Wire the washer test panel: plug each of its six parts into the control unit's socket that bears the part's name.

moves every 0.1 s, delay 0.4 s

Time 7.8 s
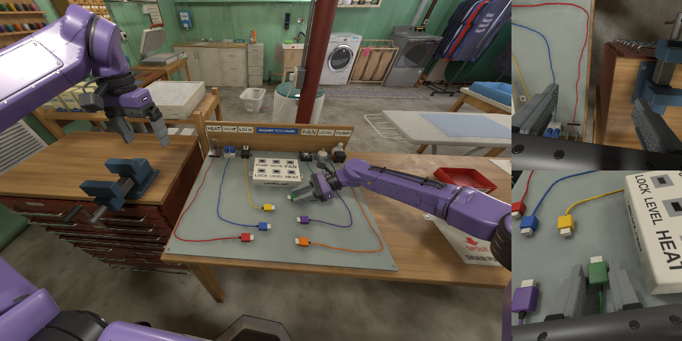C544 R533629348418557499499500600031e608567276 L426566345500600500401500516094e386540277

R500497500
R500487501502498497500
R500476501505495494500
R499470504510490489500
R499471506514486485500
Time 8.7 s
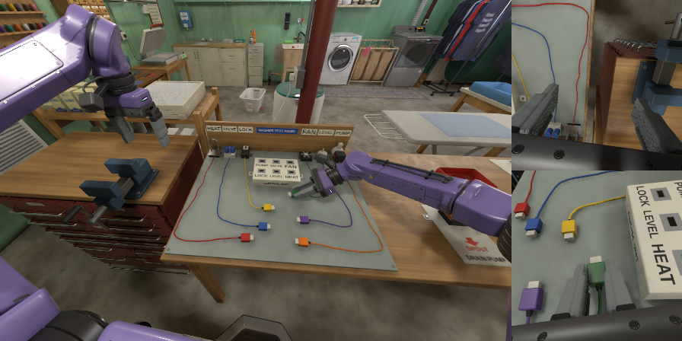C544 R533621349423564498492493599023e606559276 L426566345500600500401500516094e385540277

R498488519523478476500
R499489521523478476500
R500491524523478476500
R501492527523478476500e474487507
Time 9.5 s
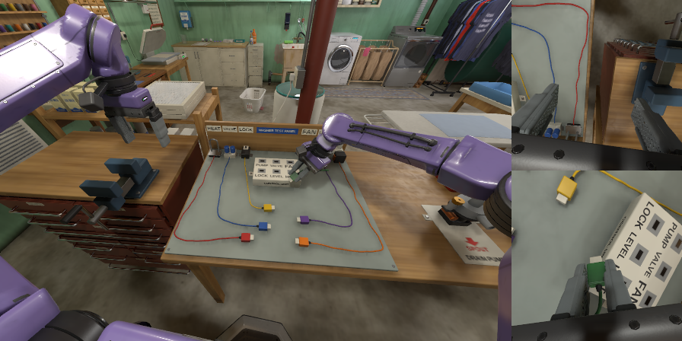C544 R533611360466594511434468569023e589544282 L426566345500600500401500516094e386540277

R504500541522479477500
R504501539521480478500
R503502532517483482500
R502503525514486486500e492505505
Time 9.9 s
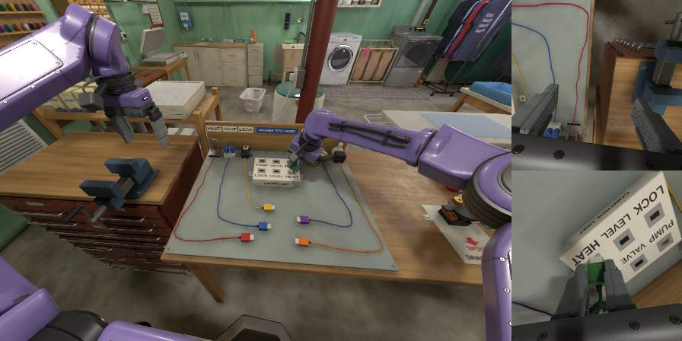C544 R534610373489595531411476540023e580543284 L426566345500600500401500516094e386540277

R502508516510491490500e496506504
R501512510506494494500
R501511505
R500506502501499499500
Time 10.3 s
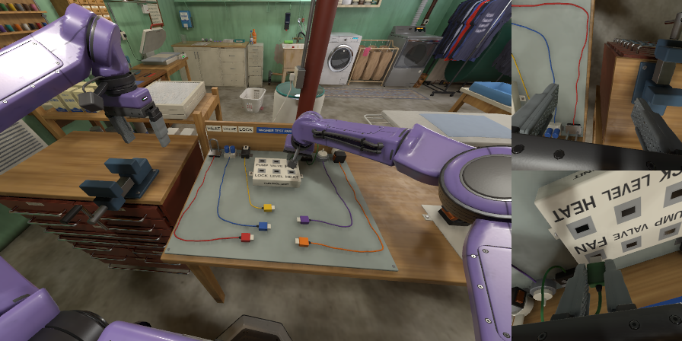C544 R535610385502586551401494514023e574544286 L426566345500600500401500516094e386540277

hold
hold
hold
hold
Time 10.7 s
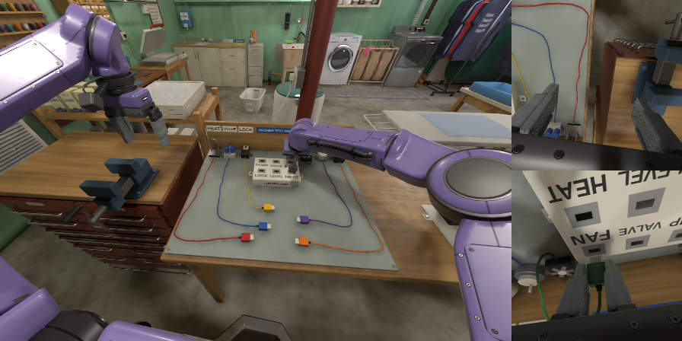C544 R535613389504582557400500507023e573546287 L426566345500600500401500516094e386540277

R501502499
R501505499
R501506499
R501507499
R500507499
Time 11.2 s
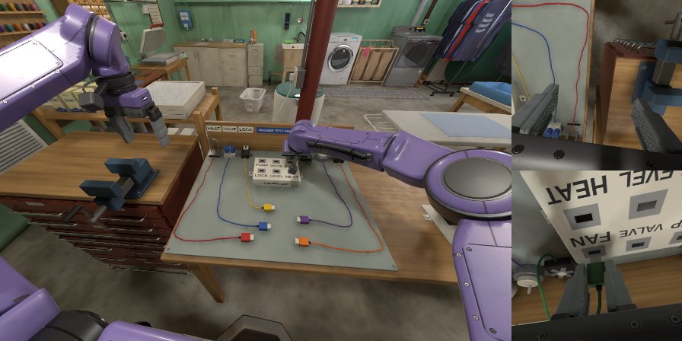C544 R535614389504582557400500507023e573546287 L426566345500600500401500516094e386540277

R500507500
R500507500
R500508499
R500509500
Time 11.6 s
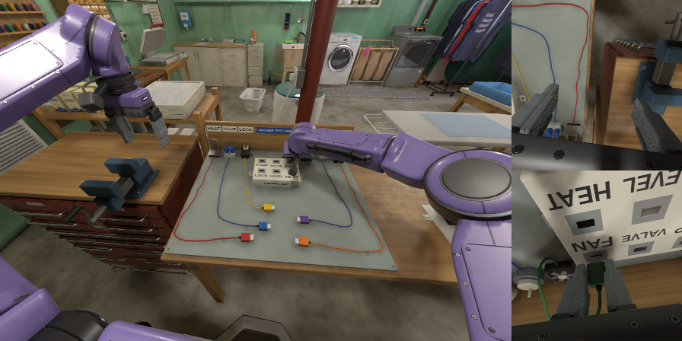C544 R535616388505582557400500507023e573546288 L426566345500600500401500516094e386540277

R500510500
R501512500
R501513500
R501515500
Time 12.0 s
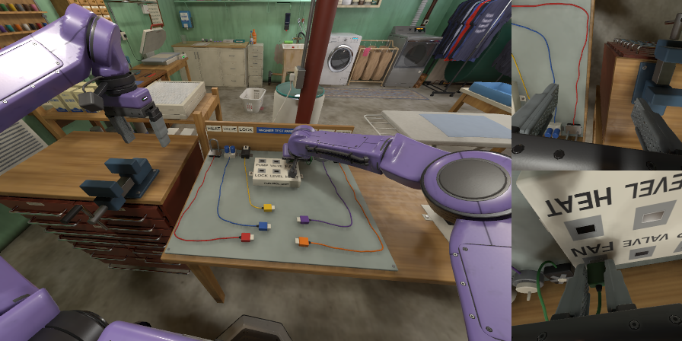C544 R535618389505581558400500507023e573547288 L426566345500600500401500516094e386540277

R501514500
R501516500
R501519500
R501521500
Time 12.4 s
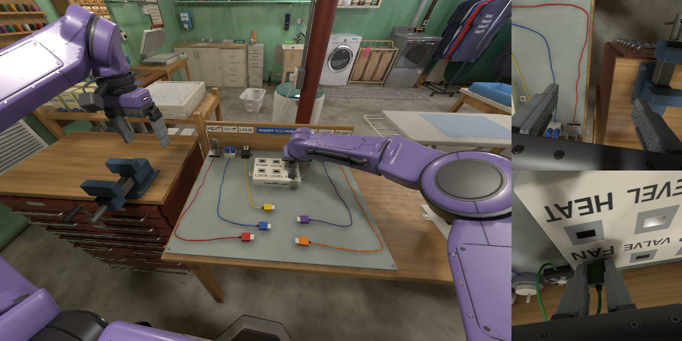C543 R535619389504581559400500507023e573547289 L426566345500600500401500516094e386540277

R501523500
R501503502498500500500
R501503501
hold
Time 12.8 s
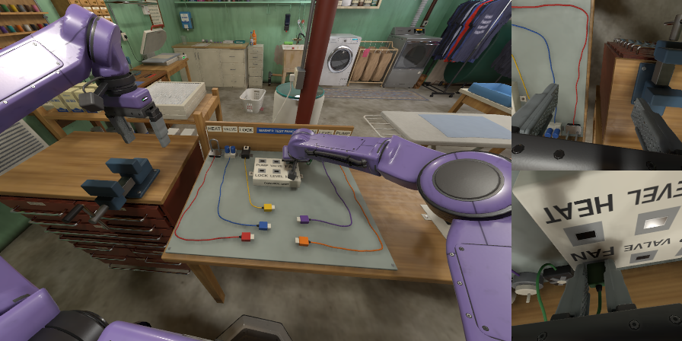C543 R536619390504580560400500507023e573547290 L426565345500600500401500516094e386540278

hold
hold
hold
R501501499498500500500
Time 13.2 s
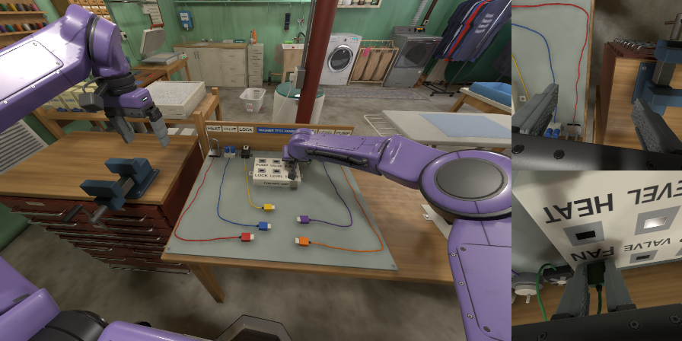C544 R535619389504581559400500507023e572546288 L426566345500600500401500516094e386540277

R501499499
hold
hold
hold
R501499499500500500510
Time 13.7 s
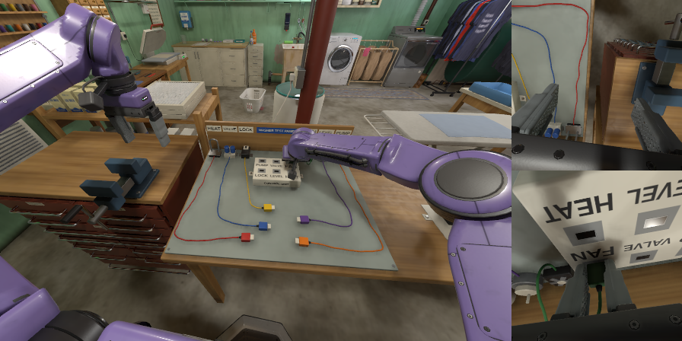C544 R535619389504581558400500507023e573547288 L426566345500600500401500516094e386540277

hold
hold
R500499500
R499498499
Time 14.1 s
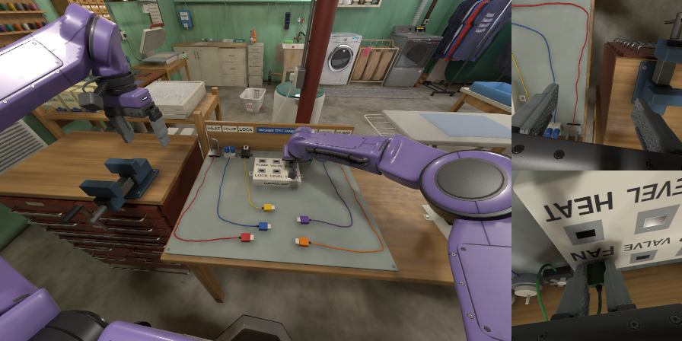C544 R535619389504582557400500507025e573547288 L426566345500600500401500516094e386540277

R499489492
R499477483499500500500
R501468471498502502500e515473482
R503467462495505506500e521473478
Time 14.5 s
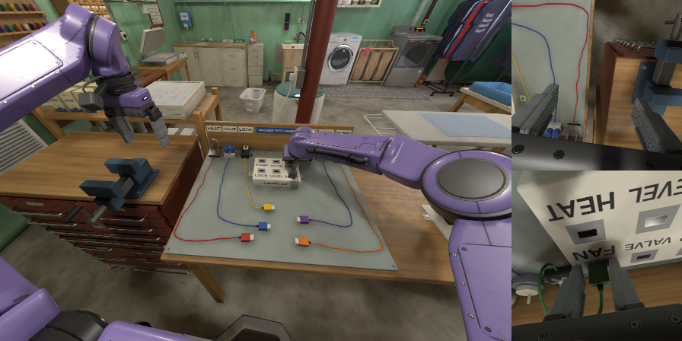C544 R535618388504582557400500507033e573546288 L426566345500600500401500516094e386540277

R507477457489512512500e526479478
R511488454483517518500
R513497453478521523500
R514500451476523525500
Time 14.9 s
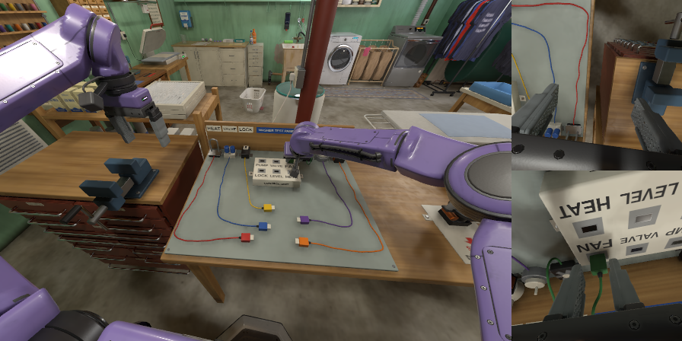C544 R536610380503583556400498509033e577539282 L426566345500600500401500516094e386540277

R515501450476523526500e538503480
R515501449476524526500e540506478
R514502450476524526500e541510477
R513504452476524526500e540513477
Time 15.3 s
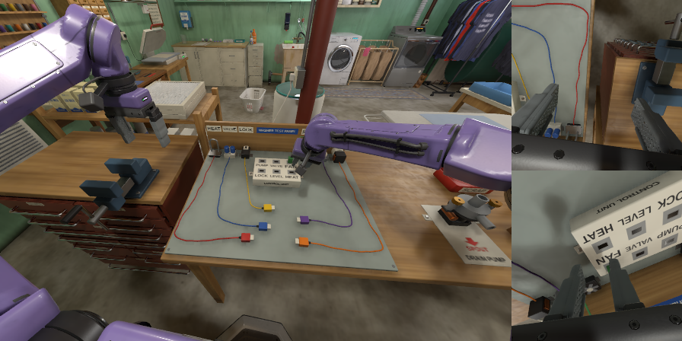C544 R540607364493593537408479533033e587535276 L426566345500600500401500516094e386540277

R512507455476523526500
R511509458476523526500
R509511462475523526500
R508512466475524526500
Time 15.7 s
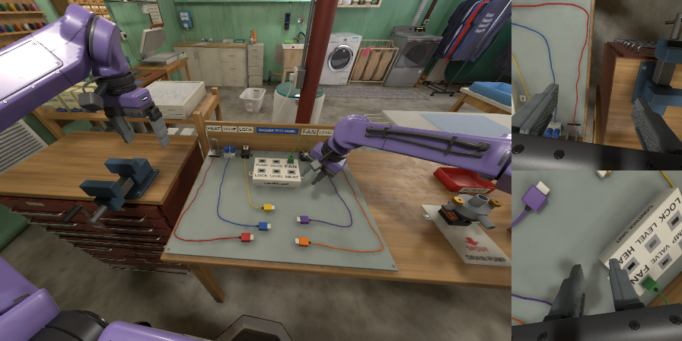C544 R544607348471594516430468564033e601537268 L426566345500600500401500516094e386540277

R506515470476524526500
R506516473477523526500
R505517477479521524500
R505515481481518521500e521529481
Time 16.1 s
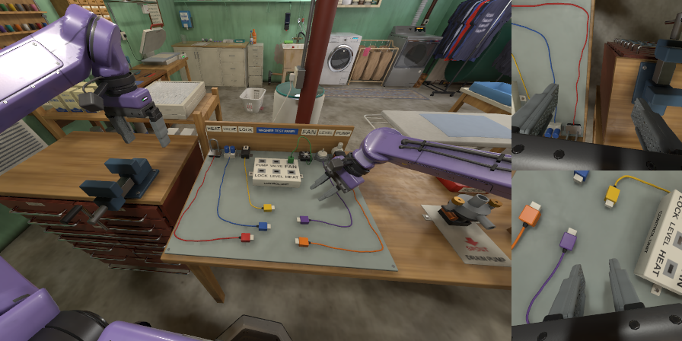C544 R548611334446584502461473588033e613544260 L426566345500600500401500516094e385540277

R503513486485514516500e515524486
R502510490489510511500
R501506495494506506500
R500503498497503503500
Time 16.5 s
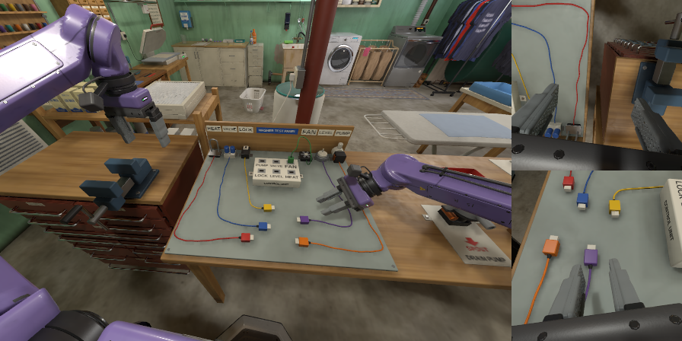C544 R549616326424565500492490599033e622554252 L426566345500600500401500516094e385540277

R500500499
hold
hold
R491508501
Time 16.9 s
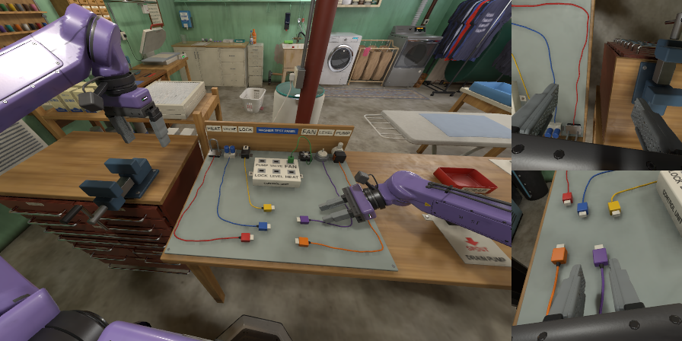C544 R550619323418557501502500600033e625558250 L426566345500600500401500516094e385540277

R482516503
R475523504
R474523504500501500500
R478519503
R483513501
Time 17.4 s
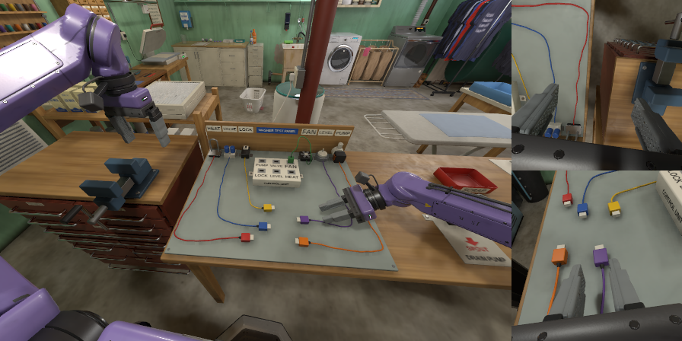C544 R549620324418557501502500600033e624558252 L426566345500600500401500516094e385540277

R490507500
R494503500
hold
R499499500500500500467
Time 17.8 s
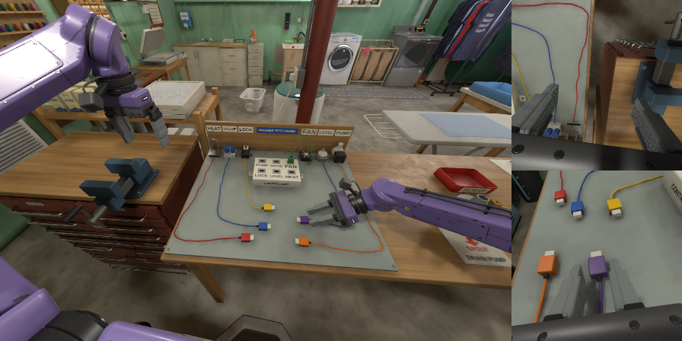C544 R540627325418557502502500600033e621559257 L426566345500600500401500516094e386540277

hold
hold
R500500500
R500498500501500499500
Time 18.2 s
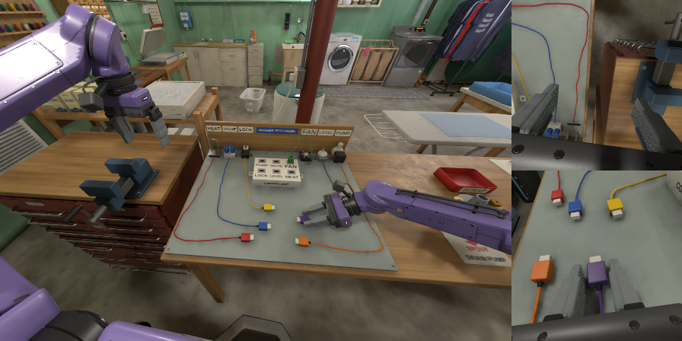C544 R538628325418557502502500600033e621559259 L426566345500600500401500516094e386540277

R500488500503497497500
R500476501506494494500
R498471506510490489500e491477502
R495473511514486484500e484474509
R492480517517482480500
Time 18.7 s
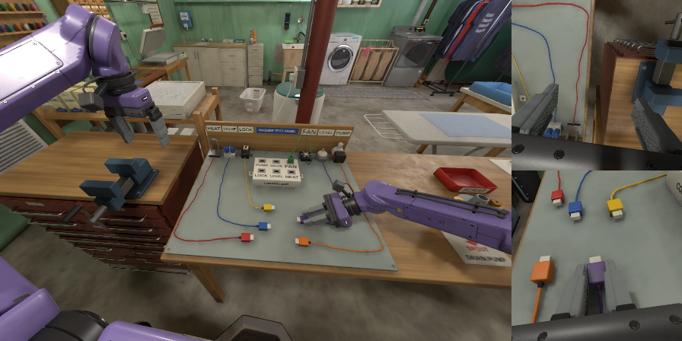C544 R538628325418557502502500600023e621558258 L426566345500600500401500516094e385540277

R490486521520479477500
R489489524522477476500
R488490526523477475500
R489491528523477475500
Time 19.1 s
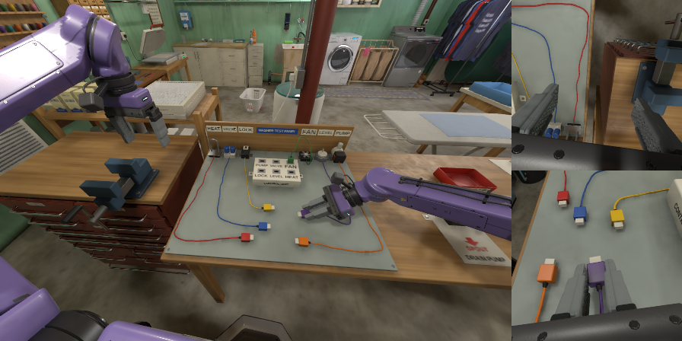C544 R537619327427568500489488599023e616550261 L426566345500600500401500516094e385540277

R489490529523477475500
R489490529523477475500e462479514
R489490528523477475500
R489491528523478475500
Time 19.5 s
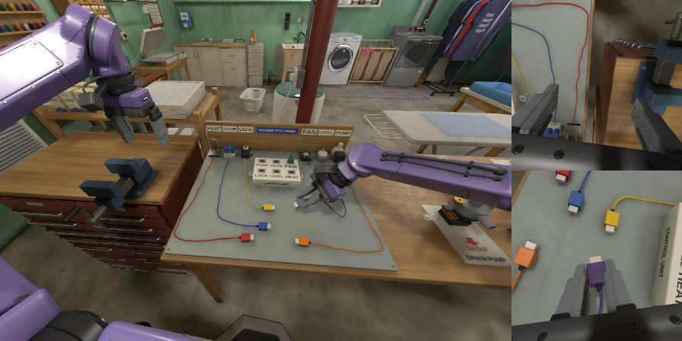C544 R534615335449586503457471586023e603540268 L426566345500600500401500516094e386540277

R489492529523478476500
R488493533522478477500
R486494539521479477500e462495512
R483497546520480478500
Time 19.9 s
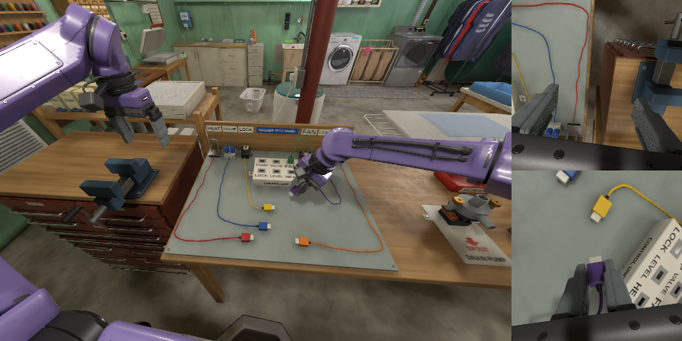C544 R530612345473595517427469561023e590532272 L426566345500600500401500516094e386540277

R481501549519480479500
R482504545517483482500
R486506536514486485500
R491509524510491490500
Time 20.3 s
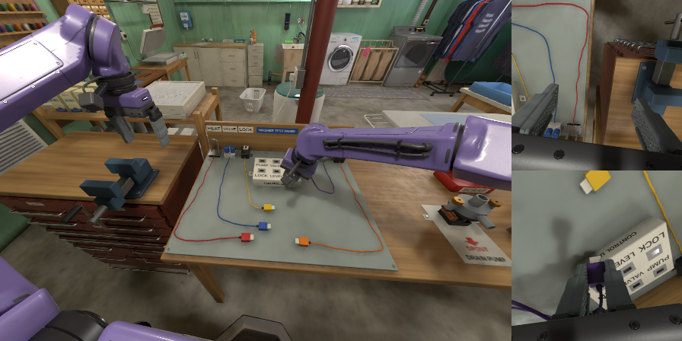C544 R526610357493593537407480532023e577530276 L426566345500600500401500516094e386540277

R496513514507494494500
R499512506
hold
R501502500
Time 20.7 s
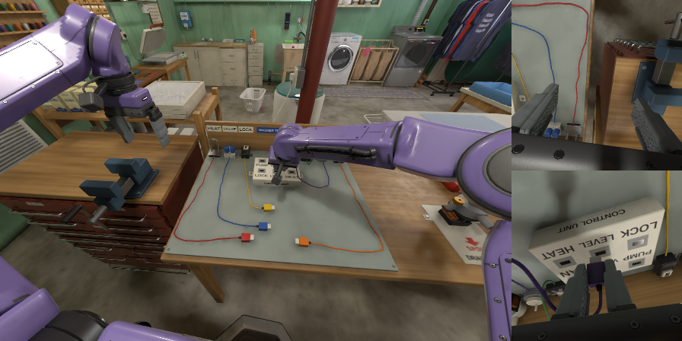C544 R520611372503584554401497511023e565533281 L426566345500600500401500516094e386540277

hold
hold
hold
R501502500
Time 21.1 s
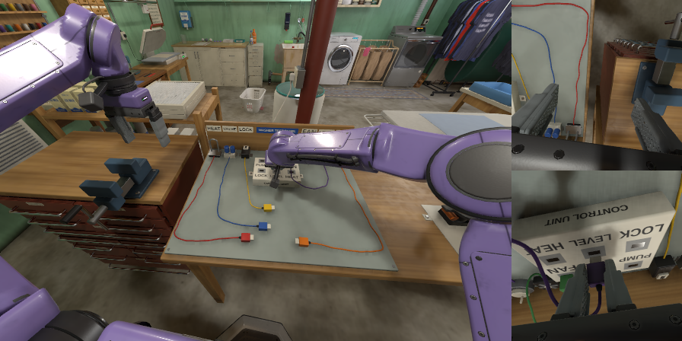C544 R519614374504582557400500507023e563534282 L426566345500600500401500516094e386540277

R501504499e503503502
R501506499
R500507499
R500507500
R500508500
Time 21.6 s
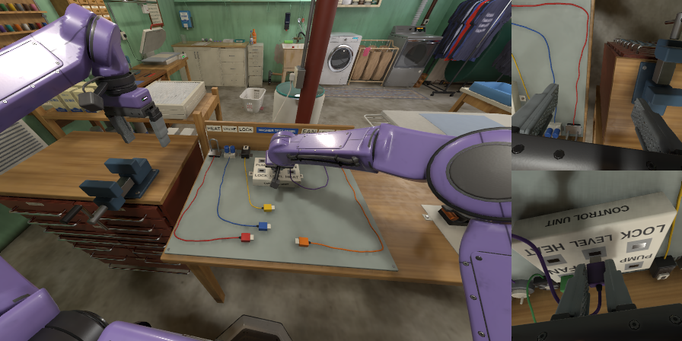C544 R519615374504582557400500507023e563534282 L426566345500600500401500516094e386540277

R500508500
R500510500
R501512500
R501513500
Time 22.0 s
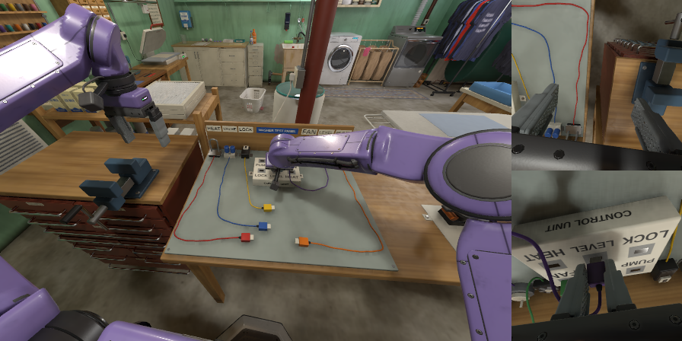C544 R519616374504581558400500507023e563535283 L426566345500600500401500516094e386540277

R501514500
R501516500
R501518500
R501520500
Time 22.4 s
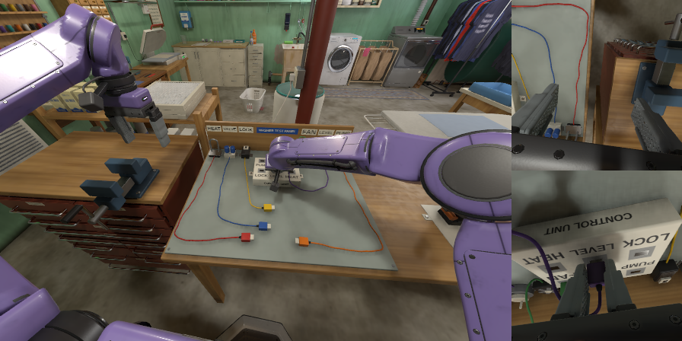C543 R519617375504581559400500507023e563535283 L426566345500600500401500516094e386540277

R501522500
R501521500
R501502503500500500500
hold
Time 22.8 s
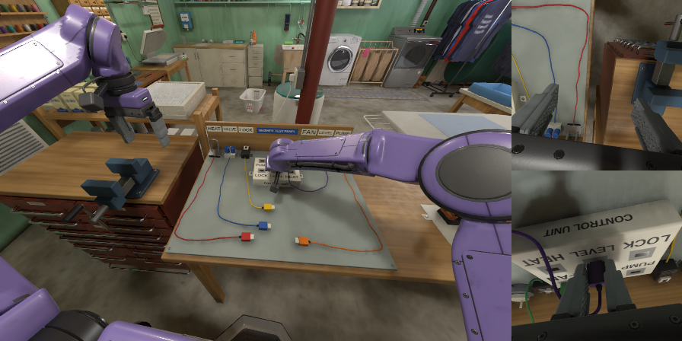C543 R519619375504580560400500507023e562535284 L426565345500600500401500516094e386540278

hold
hold
hold
hold
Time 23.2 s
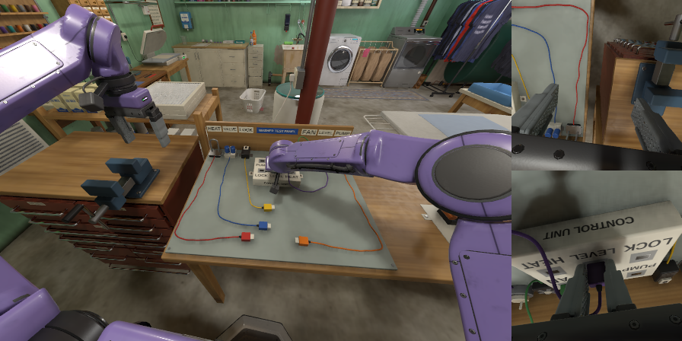C543 R519619375504580560400500507023e561535283 L426566345500600500401500516094e386540277

R501500502
R501498502
hold
hold
hold
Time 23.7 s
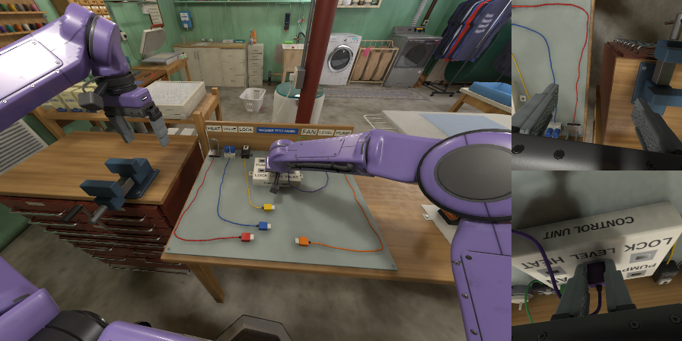C543 R519619375504580560400500507023e561535283 L426565345500600500401500516094e386540277

hold
R500500500500500500500
hold
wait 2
R500500500500500500510
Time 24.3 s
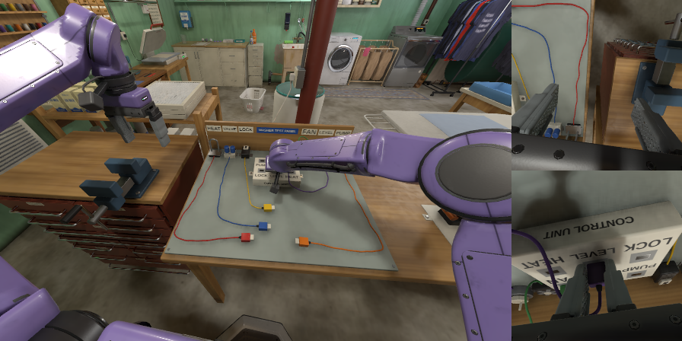C544 R519619374504580559400500507023e561535282 L426566345500600500401500516094e386540277

hold
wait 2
R500499499
R500490494
R500477486
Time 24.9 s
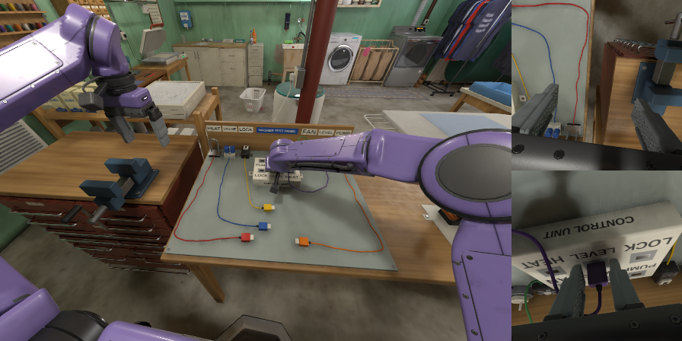C544 R519619374504580559400500507033e561535282 L426566345500600500401500516094e386540277

R502468474499502502500
R505466463496505505500e520473474
R512475455490511512500e532478474
R517486451484517519500e542486477
R522497449480522524500e549494479
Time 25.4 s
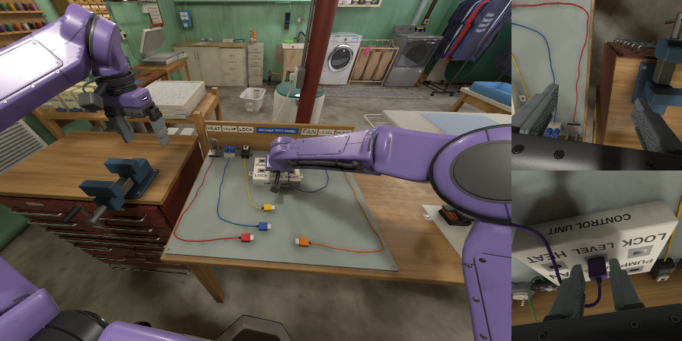C544 R519613370504580559400499507033e563530278 L426566345500600500401500516094e386540277

R524501447477524526500
R525502446477524527500
R524501445476524527500
R524502445476524527500
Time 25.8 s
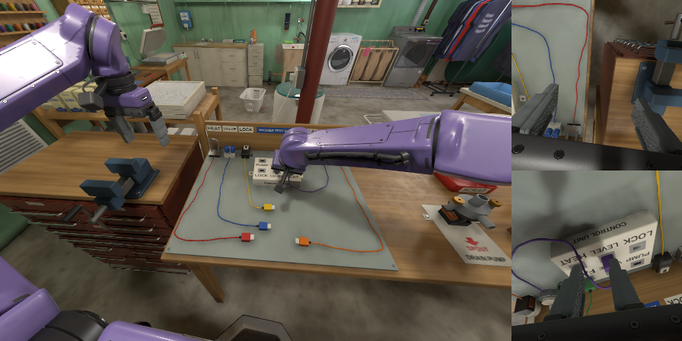C544 R524606354497588547405483525033e575523270 L426566345500600500401500516094e386540277

R523503446476524527500e557518469
R523506449476525527500e556524468
R521509452476524527500e553530467
R518512457476524527500e547534468
